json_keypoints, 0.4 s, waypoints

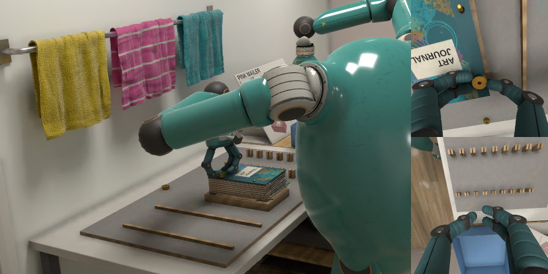R 457 -266 225, 0 1 -100, 94 34 0, 8, tips 0 -13 145, 12 13 147, -12 12 146. L 391 151 92, 0 1 -100, -7 100 1, 21, tips 0 20 130, 12 -19 131, -12 -19 130. Base. Camera -927 1153 655, 78 -57 -26, -60 -80 -7
{"right": {"points": [456.7, -266.8, 345.4, 443.2, -270.4, 225.4, 469.9, -260.6, 225.5], "thumb": [0.0, -13.2, 145.1], "index": [11.5, 12.6, 146.6], "middle": [-11.5, 12.1, 146.4]}, "left": {"points": [391.0, 150.7, 212.2, 389.0, 171.9, 92.3, 392.1, 130.8, 92.1], "thumb": [0.0, 19.6, 129.7], "index": [11.5, -18.7, 130.6], "middle": [-11.5, -18.7, 130.4]}, "base": [0.0, 0.0, 0.000]}

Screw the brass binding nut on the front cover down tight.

{"right": {"points": [456.7, -266.7, 345.7, 443.1, -270.4, 225.6, 470.0, -260.5, 225.7], "thumb": [0.0, -13.5, 145.2], "index": [11.5, 12.3, 146.7], "middle": [-11.5, 12.4, 146.6]}, "left": {"points": [390.8, 150.7, 212.8, 390.0, 162.0, 92.9, 390.9, 140.5, 92.7], "thumb": [0.0, 13.6, 126.1], "index": [11.5, -14.4, 127.8], "middle": [-11.5, -15.0, 128.5]}, "base": [-0.1, -0.2, 0.000]}
